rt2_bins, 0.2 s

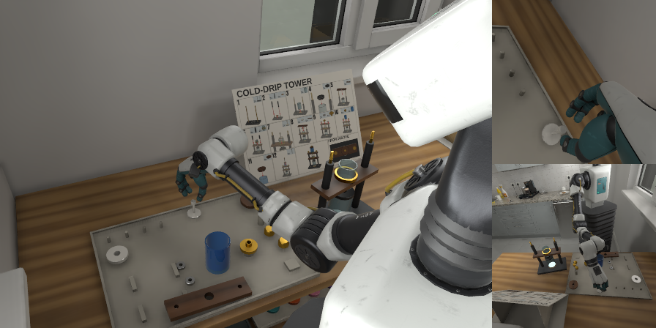R 602 -355 81, 0 0 -100, 100 0 0, 27, tips 15 26 124, 24 68 125, 6 68 125, -10 40 66, -21 39 60. Base. Camera 13 287 825, 44 -67 -60, -82 -57 4

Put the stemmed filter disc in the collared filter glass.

0 128 129 124 128 128 128 184 128 128 128 128 128 128 128 128 128 128 128 128 128 128 128 128 128 128
